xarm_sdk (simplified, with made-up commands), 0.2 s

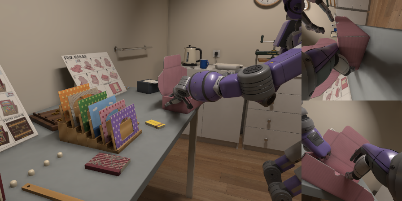R 527 -23 909, 67 -20 -71, 70 -14 70, 43, tips 16 19 124, 21 76 125, 4 78 125, -12 79 122. L 656 77 830, 75 -23 -62, 27 96 -3, 3, tips 13 -38 123, 20 -56 124, 4 -56 125, -13 -57 121. Base. Camera 400 1109 1146, 31 -91 -27, -95 -32 0
right.set_servo_cartesian([526.6, -23.4, 908.8, 135.5, 2.3, 76.2])
right.set_gripper_position(383)
right.move_thumb(15.8, 18.7, 124.0)
right.move_index(21.0, 76.2, 124.7)
right.move_middle(4.1, 77.6, 124.6)
right.move_ring(-12.5, 78.7, 122.0)
left.set_servo_cartesian([655.6, 77.3, 829.9, -177.2, 51.6, 166.7])
left.set_gripper_position(30)
left.move_thumb(12.9, -37.6, 122.8)
left.move_index(20.5, -55.9, 124.1)
left.move_middle(3.5, -56.3, 124.9)
left.move_ring(-12.7, -56.8, 121.3)
base.move(0.0, 0.0, 0.0)

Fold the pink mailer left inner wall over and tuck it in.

right.set_servo_cartesian([531.6, -70.3, 918.2, 134.0, 2.2, 74.1])
right.set_gripper_position(353)
right.move_thumb(15.2, 23.7, 123.6)
right.move_index(21.0, 73.1, 124.8)
right.move_middle(4.1, 76.3, 125.2)
right.move_ring(-12.5, 75.3, 122.0)
left.set_servo_cartesian([654.9, 77.5, 812.8, -177.6, 53.6, 165.9])
left.set_gripper_position(0)
left.move_thumb(19.2, -68.4, 107.3)
left.move_index(19.9, -40.5, 117.2)
left.move_middle(4.6, -46.6, 120.4)
left.move_ring(-12.1, -52.8, 120.0)
base.move(-0.1, 0.1, 0.0)
